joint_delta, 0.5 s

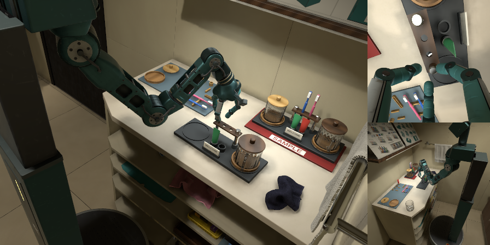R joints 23 32 107 -11 -100 -167, 513 -203 124, 1 2 -100, -75 67 0, 31, tips 0 -23 152, 20 12 153, -21 12 152. Torso joints 665. Base. Camera -263 -728 821, 57 52 -63, 72 -69 8

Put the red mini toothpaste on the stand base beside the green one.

R428532443354499671501t500499501i501500500m500500500 B500500500
